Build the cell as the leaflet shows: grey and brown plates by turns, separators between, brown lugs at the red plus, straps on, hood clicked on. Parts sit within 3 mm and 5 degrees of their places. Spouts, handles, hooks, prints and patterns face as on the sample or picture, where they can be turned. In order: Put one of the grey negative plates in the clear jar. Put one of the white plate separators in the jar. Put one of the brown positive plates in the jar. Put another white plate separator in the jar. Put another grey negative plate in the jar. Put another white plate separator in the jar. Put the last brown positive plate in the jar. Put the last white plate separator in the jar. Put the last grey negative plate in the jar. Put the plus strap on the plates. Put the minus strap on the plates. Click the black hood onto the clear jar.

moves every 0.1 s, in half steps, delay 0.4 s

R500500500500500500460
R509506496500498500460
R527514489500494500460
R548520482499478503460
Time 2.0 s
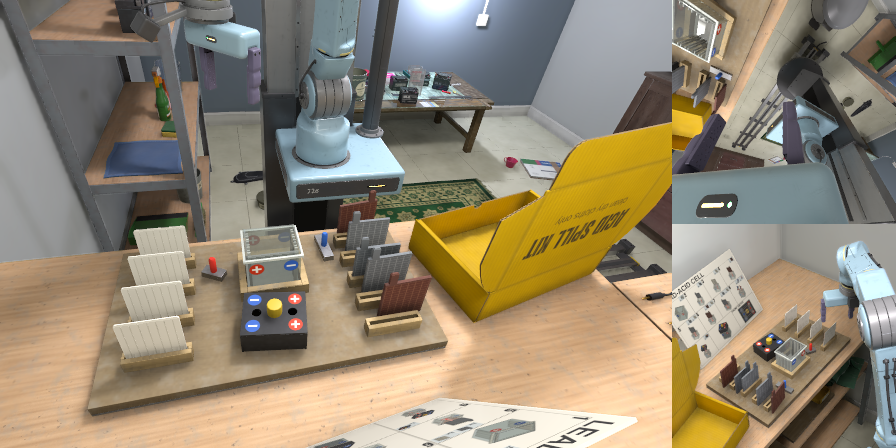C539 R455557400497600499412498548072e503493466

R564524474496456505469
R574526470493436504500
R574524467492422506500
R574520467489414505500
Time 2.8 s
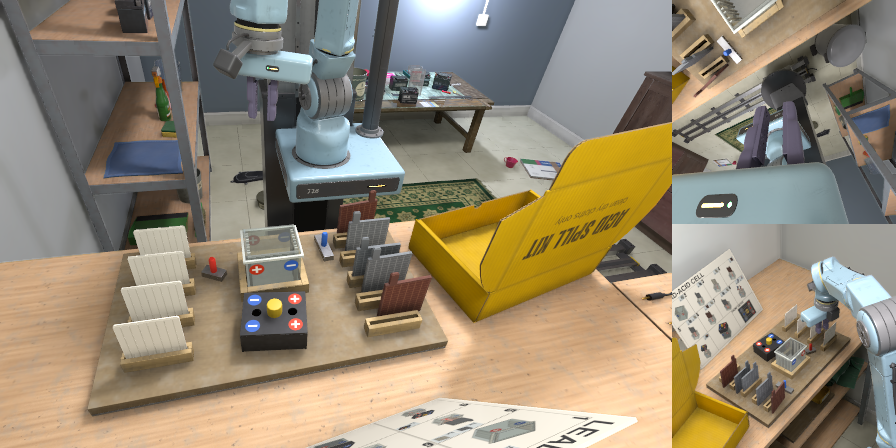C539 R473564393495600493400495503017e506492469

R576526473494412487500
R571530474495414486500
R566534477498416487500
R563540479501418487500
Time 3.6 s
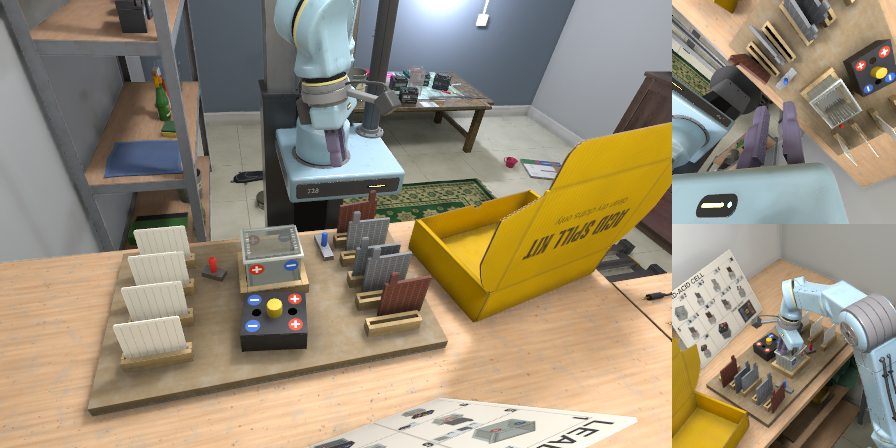C539 R507577380525596491480497402017e508495460

R508540497502488499500
R503524501500496500500
R498510501
R500502500
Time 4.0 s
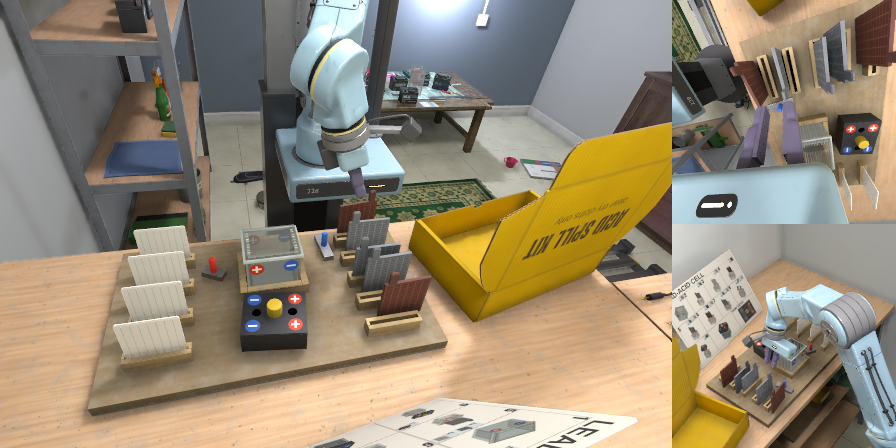C539 R516588377531595506522499402017e510501447

R500500500
hold
R500508500
R499524498
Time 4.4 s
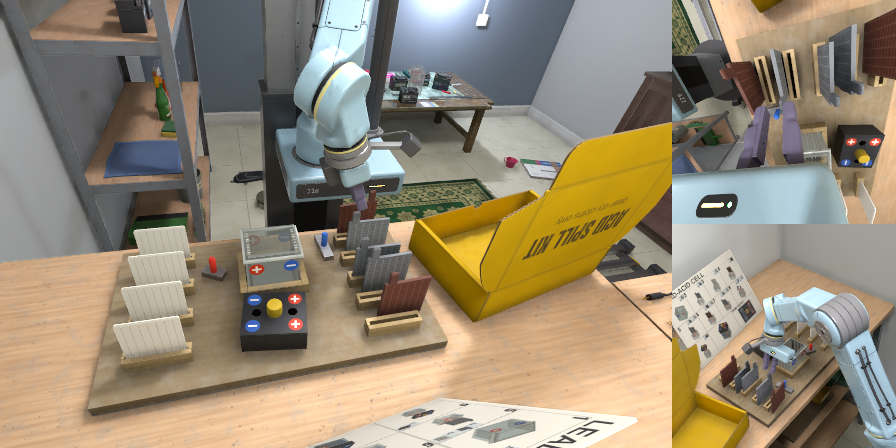C539 R517593377531595508526500403017e510503443

R497532499
R497530502
R499518506
hold
hold
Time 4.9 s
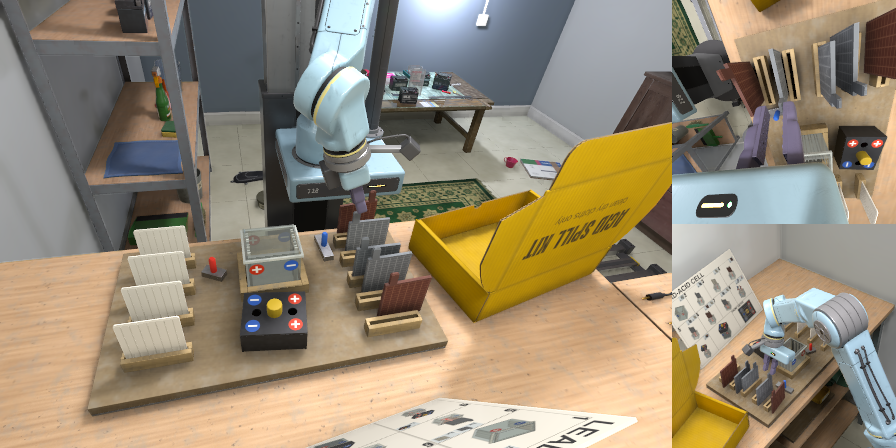C539 R517595377531595508526500403017e511504442

R499500498500500500483
hold
R500500500
hold
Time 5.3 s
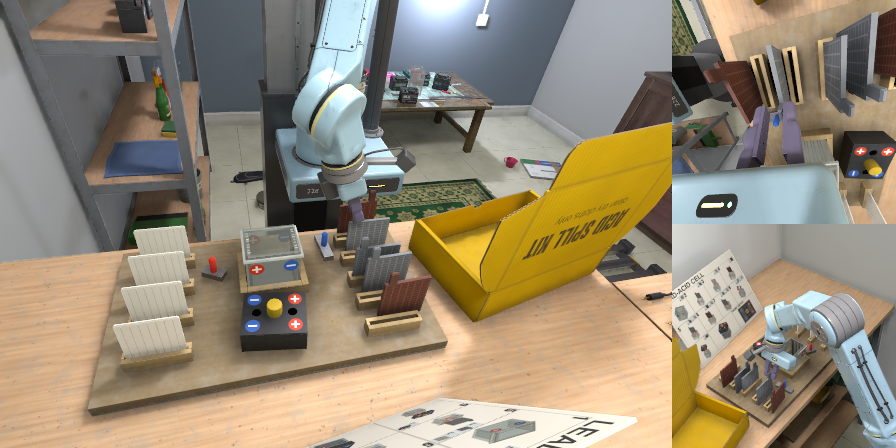C539 R516599378531595508526500403017e511505440

hold
hold
hold
hold
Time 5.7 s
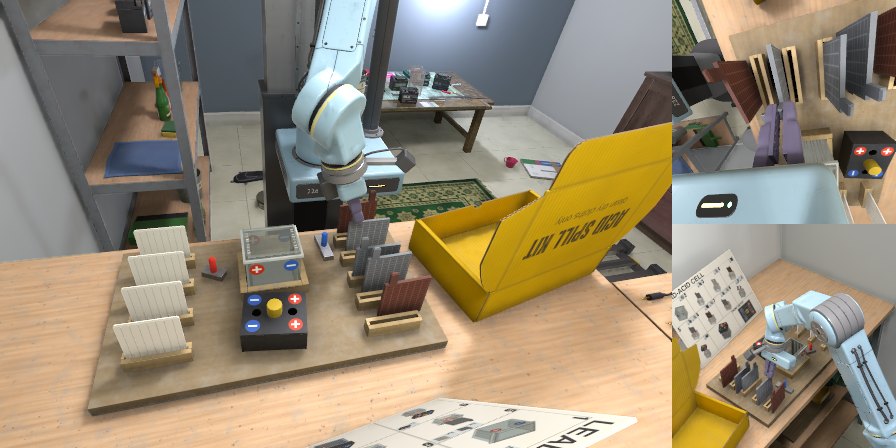C539 R516599378531595508526500403005e511505440

R500478500
R499452498
R496428498
R491418494
R483426490500496500500
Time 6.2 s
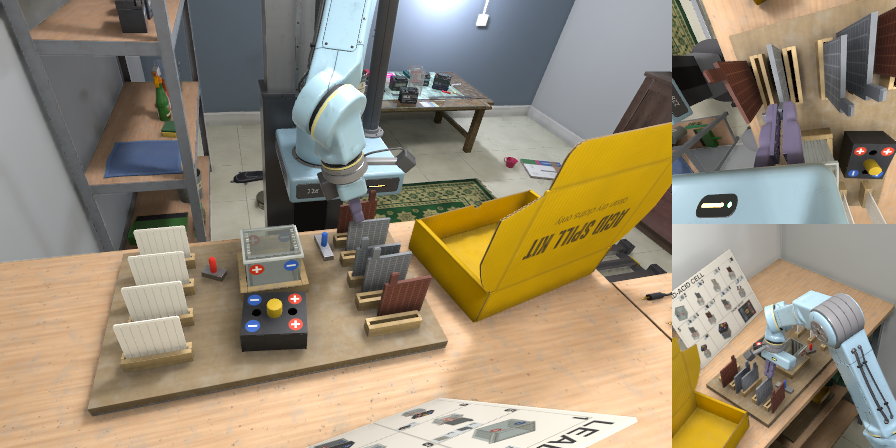C539 R516599378531595508526500403004e511505440

R478440486500488500500
R478458486500462500500
R481470489500434500500
R479476490502418499500
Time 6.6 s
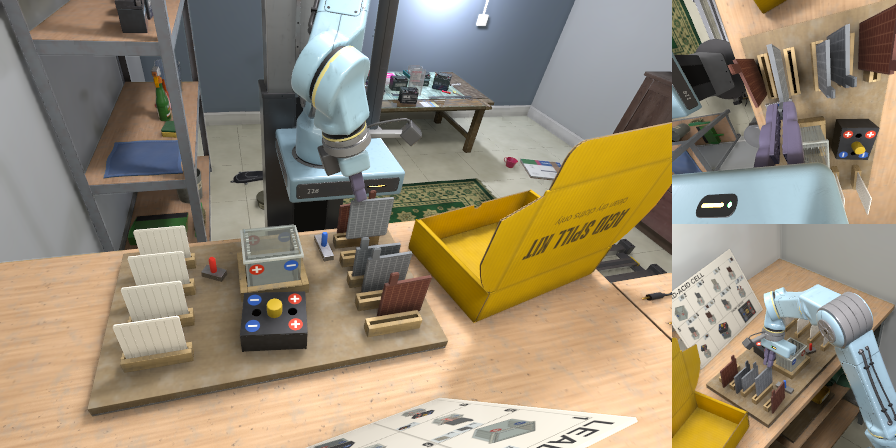C539 R516586377531595508526500403004e509502446

R479482490501412497500
R478484488499408498500
R476486490500408500500
R476488490500410500500
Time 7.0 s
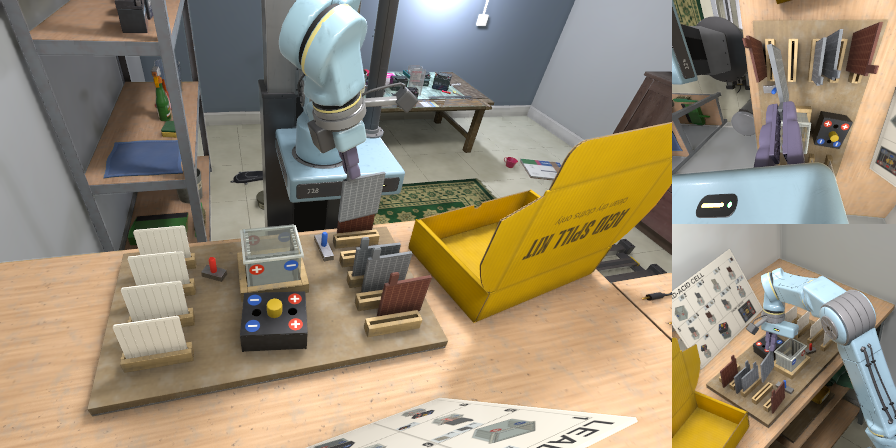C539 R511575374527595516552500415004e506503443

R476490485500408500500
R474492483500408500500
R474492483500406500500
R474492483500406500500
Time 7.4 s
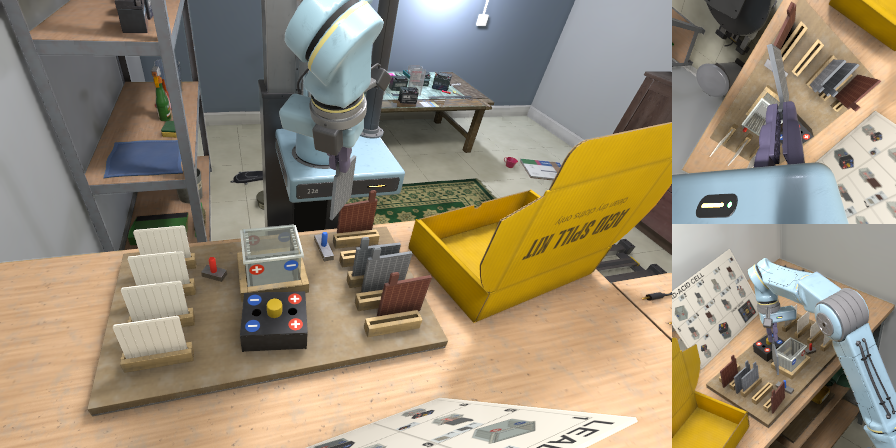C539 R506572372510595530594500467004e504507436

R475494481500408500500
R475496481500408500500
R475498481500408500500
R478502481500410500500
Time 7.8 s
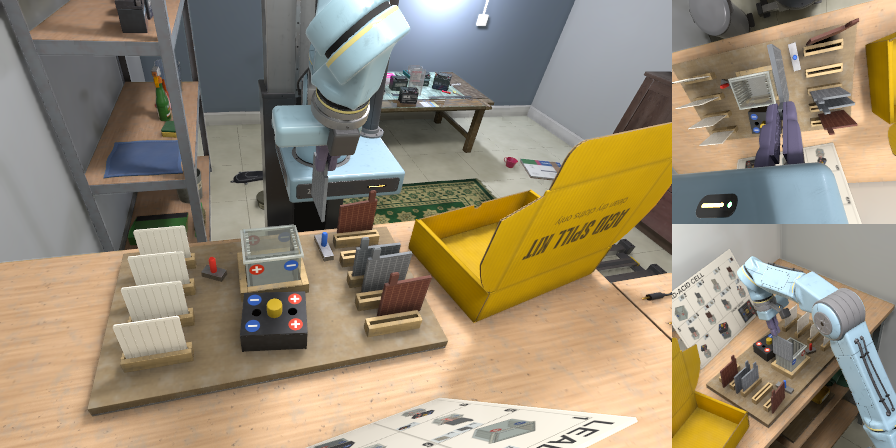C539 R500570369488595530594501535004e503509434

R477504480500410500500
R478506481500416500500
R480512482500428500500
R485518486500450500500
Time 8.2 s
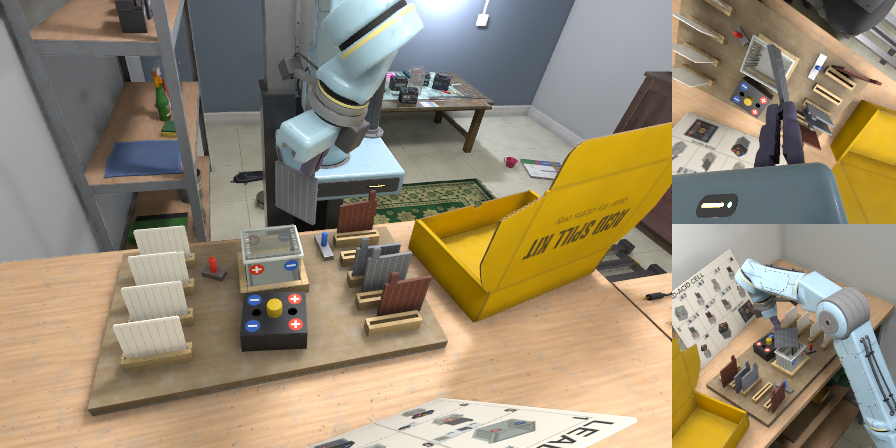C539 R495569364471595515548501588004e501507436

R490520492500474500500
R495514496500490500500
hold
hold
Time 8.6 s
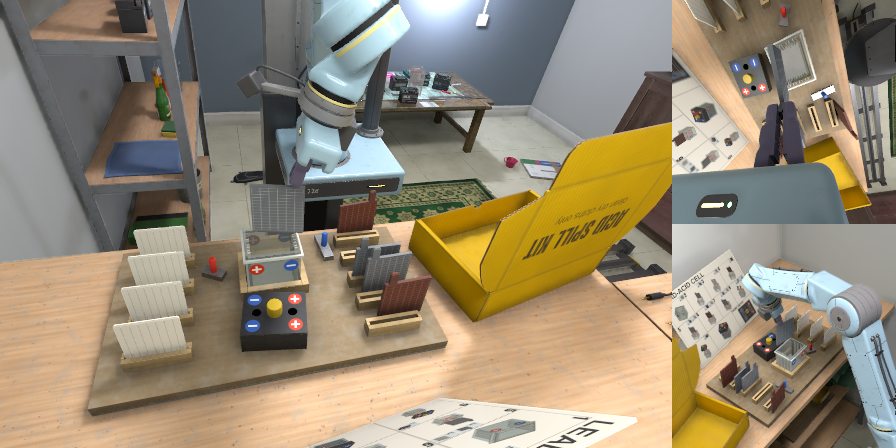C539 R490571360468595495487500599004e497504441

hold
R500504500500500500500
R500510500
R500514500501498502500
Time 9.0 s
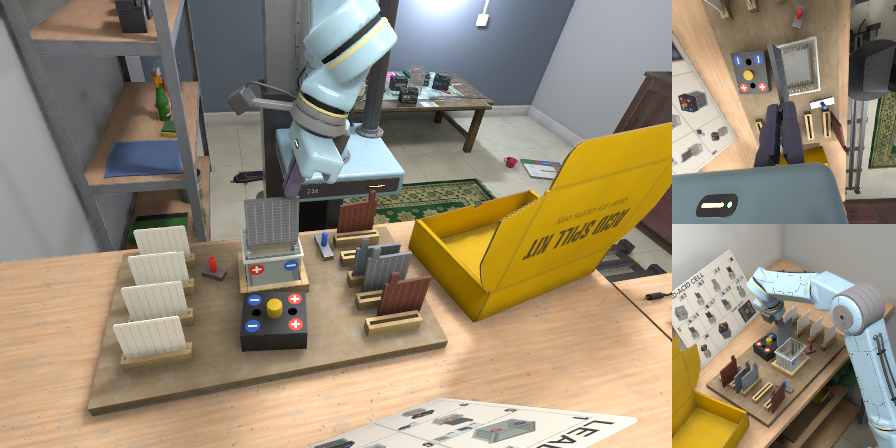C539 R489575359469595492475500597004e496504441

R500514500
R500514500500500500500
R500518500
R500530500
R501544502
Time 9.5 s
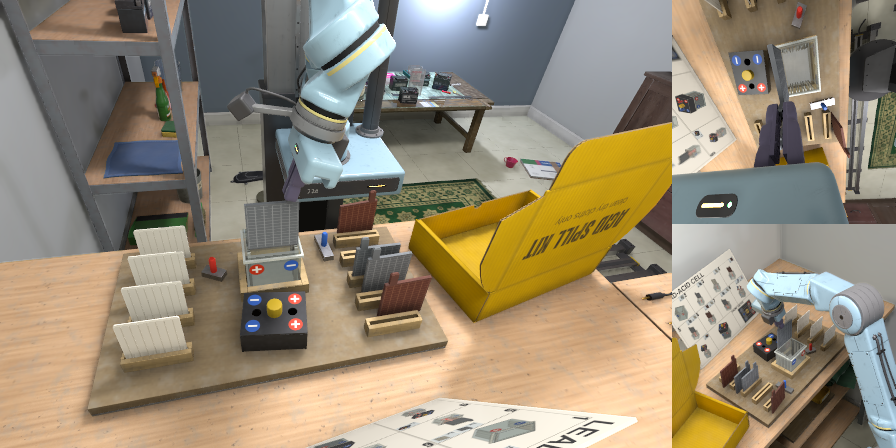C539 R488577359469595492475500597004e496504440

R500554500
R500560500
R500554500
R501542502
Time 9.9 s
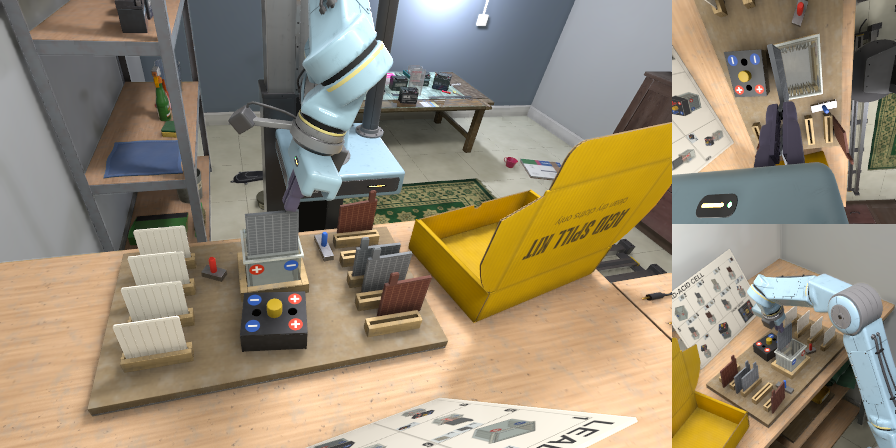C539 R488582359469595492475500597004e496505439

R501526502
R500516500500500500510
R500508500500500500507
R500502500
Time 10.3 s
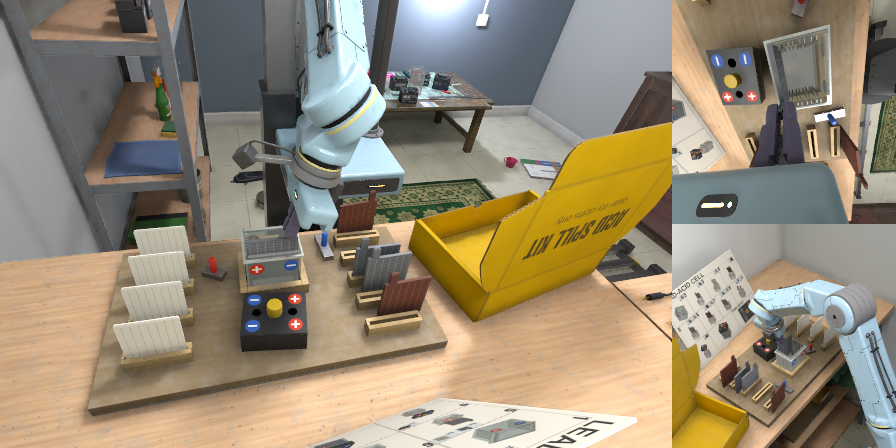C539 R488594359469595492474500597004e495508434

hold
hold
hold
R498484504
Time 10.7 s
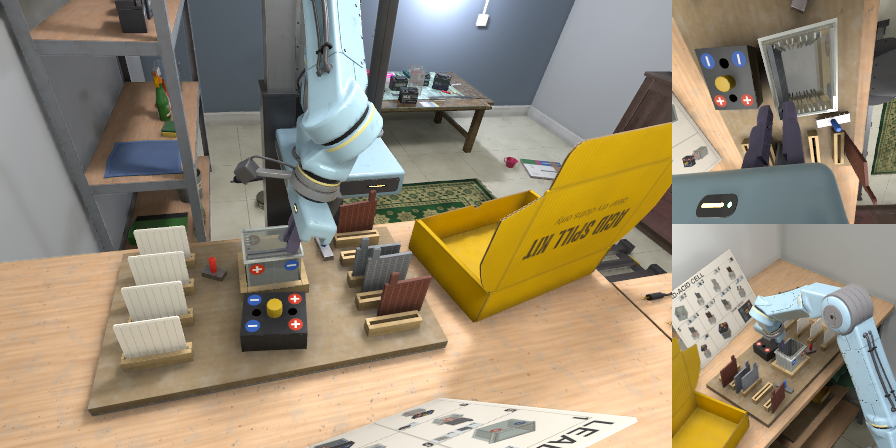C539 R488598359469595492475500597014e495510433

R492470506
R471464507
R447470507
R420478510498500501500
R401484514
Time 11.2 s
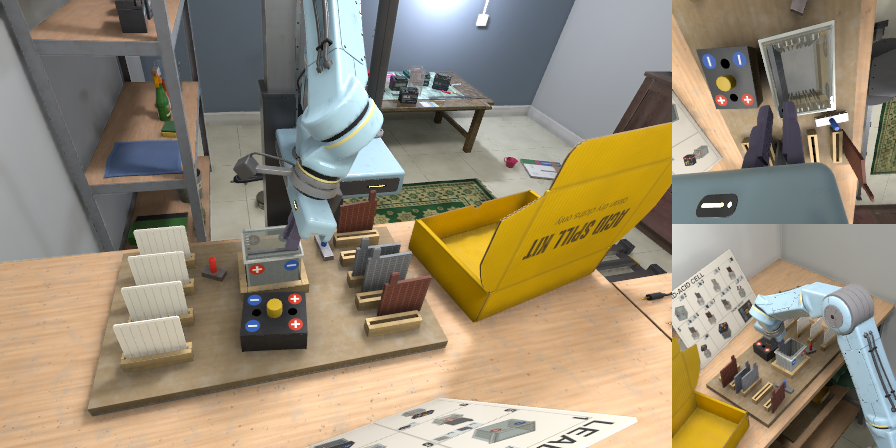C539 R488596359469595492474500597013e495509434

R390492516498502501500
R389500514496502501500
R391506513
R396512514498500501500
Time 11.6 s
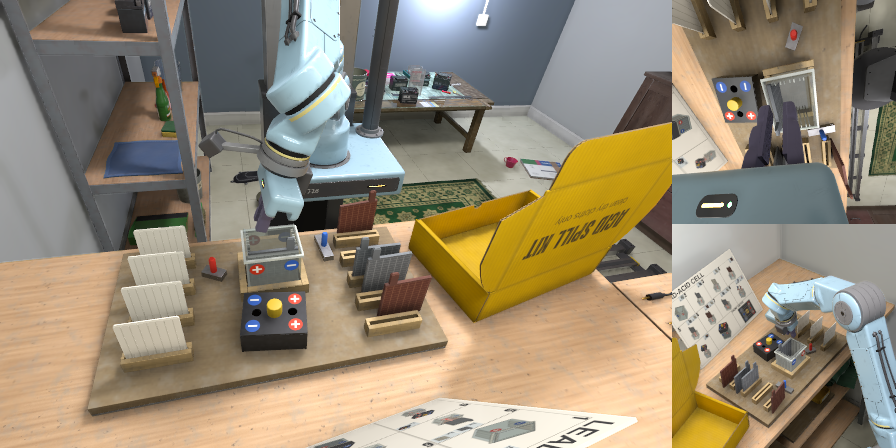C539 R475590361468594491474500597013e491506438

R412520513498500501500
R433524509498500501500
R458524506
R479524502
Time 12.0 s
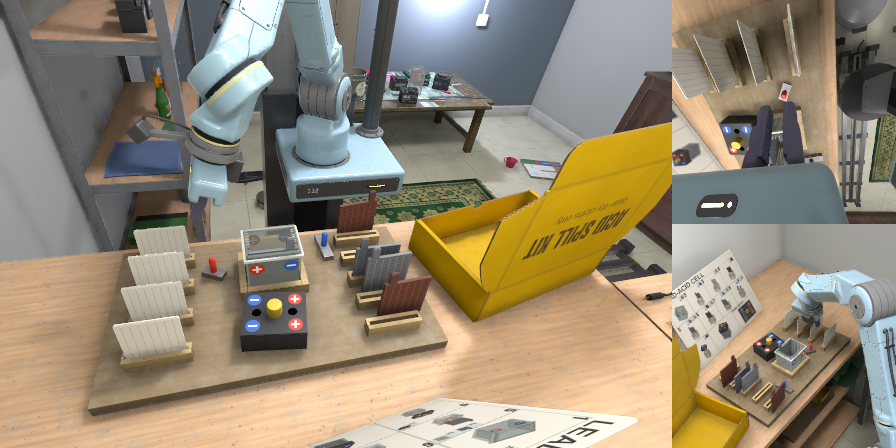C539 R451590364468594490475502597013e482506441

R491516501
hold
hold
hold
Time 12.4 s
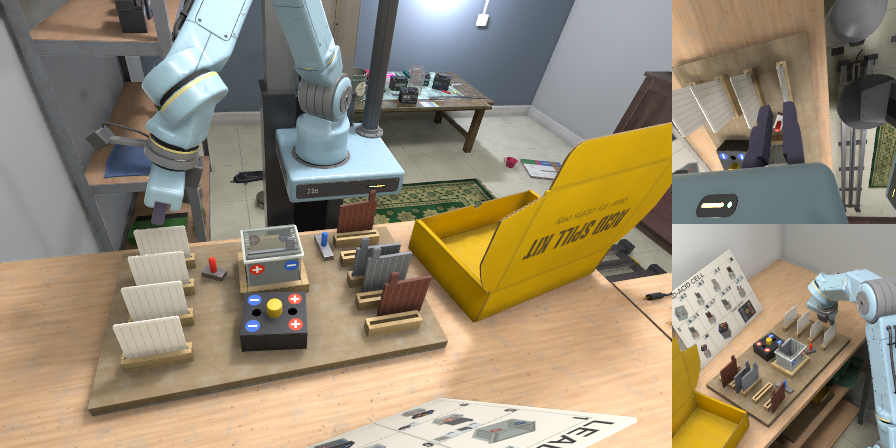C539 R438596366467594489475503597013e475508440

R503510501498500501500
R501522502497500499500
R501524497
R501518494
R502510496
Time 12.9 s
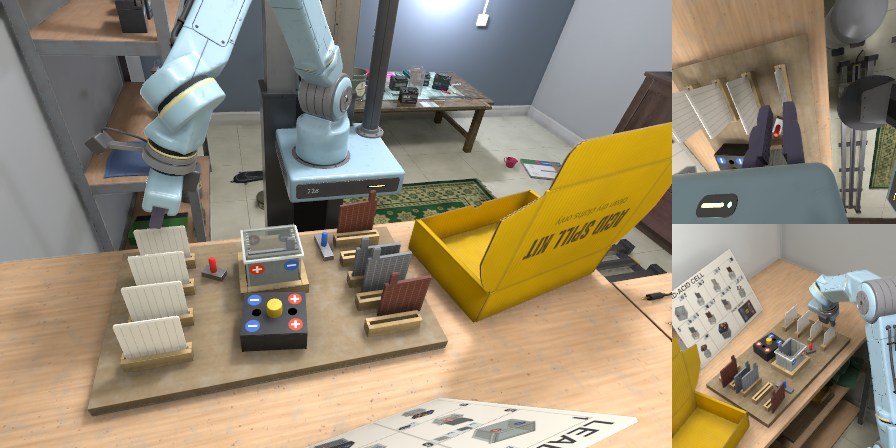C539 R437597366467594489475503597013e474509440

hold
hold
R500500500500500500487
hold
